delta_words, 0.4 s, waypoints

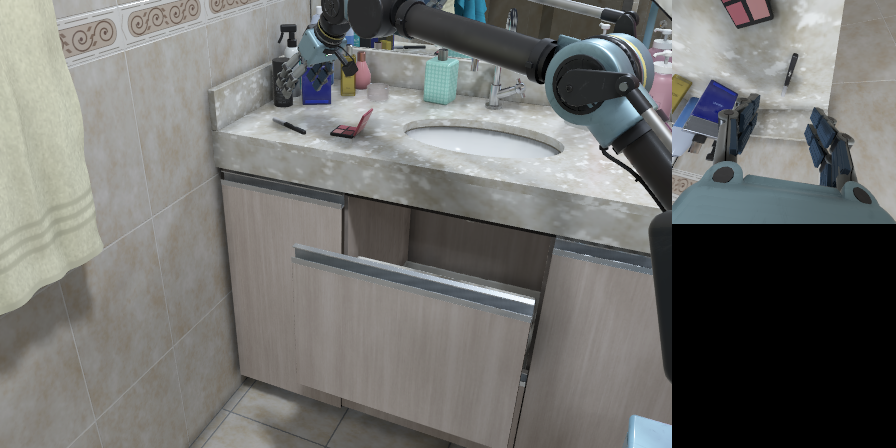R -82 403 1399, -41 77 49, -77 1 -64, 75. Camera 1368, 0 48 87, 100 0 0

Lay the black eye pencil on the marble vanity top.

R right 22 up 41 near 27 tipnear 4 tipright 3 open 6
